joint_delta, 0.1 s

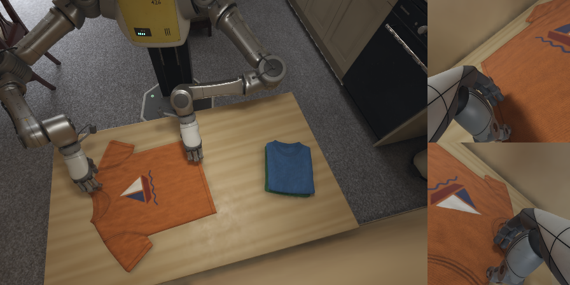R joints 61 55 -57 85 -117 57 -153, 717 -199 38, 0 0 -100, 96 29 0, 43, tips 14 21 134, 25 81 136, 6 81 135, -11 81 131. L joints 60 51 -72 124 34 -94 101, 610 157 36, 0 0 -100, -96 -29 0, 43, tips 14 -21 134, 25 -81 135, 6 -80 135, -11 -81 131. Torso joints 575. Base. Camera 991 242 871, -45 1 -89, 1 100 0

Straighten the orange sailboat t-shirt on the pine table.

R493494496494492489501501t500500500i500500500m500500501r500500500 L490494493490486509500501t500500500i500500500m500500500r500500500 B500500500
